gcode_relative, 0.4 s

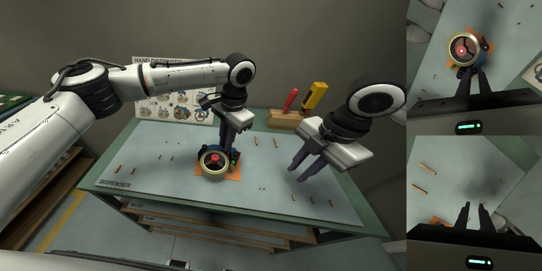R 394 -246 93, 0 0 -100, -91 -42 0, 27. L 478 -27 92, 0 0 -100, 76 66 -1, 19. Base. Head 8 45. Camera 150 11 465, 70 9 -71, 13 -99 0

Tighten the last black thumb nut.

T2 G91 G1 X0.0 Y0.3 Z0.7 A0.0 B0.0 C17.1 S33.8
